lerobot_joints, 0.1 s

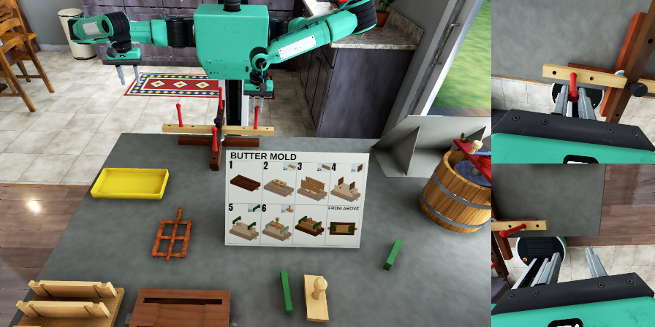R joints 106 80 -84 127 -75 105 41, 404 -385 284, 0 0 -100, 15 -99 0, 46. L joints 120 33 -118 127 104 -67 84, 425 112 181, 0 0 -100, -3 -100 0, 18. Torso joints 587. Base. Camera 1465 60 787, -76 1 -65, -1 100 2
{"right_j1.pos": 105.7, "right_j2.pos": 80.2, "right_j3.pos": -84.2, "right_j4.pos": 127.3, "right_j5.pos": -74.7, "right_j6.pos": 105.1, "right_j7.pos": 40.6, "right_grip.pos": 42, "left_j1.pos": 119.8, "left_j2.pos": 33.2, "left_j3.pos": -118.2, "left_j4.pos": 127.5, "left_j5.pos": 103.9, "left_j6.pos": -66.9, "left_j7.pos": 83.8, "left_grip.pos": 16, "t1.pos": 586.8, "forward.pos": 0.0, "left.pos": 0.0, "turn_left.pos": 0.0}

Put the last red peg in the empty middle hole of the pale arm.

{"right_j1.pos": 105.7, "right_j2.pos": 80.2, "right_j3.pos": -84.2, "right_j4.pos": 127.3, "right_j5.pos": -74.7, "right_j6.pos": 105.1, "right_j7.pos": 40.6, "right_grip.pos": 42, "left_j1.pos": 119.8, "left_j2.pos": 33.1, "left_j3.pos": -118.2, "left_j4.pos": 127.3, "left_j5.pos": 104.1, "left_j6.pos": -67.0, "left_j7.pos": 83.6, "left_grip.pos": 34, "t1.pos": 586.7, "forward.pos": -0.1, "left.pos": 0.0, "turn_left.pos": 0.0}
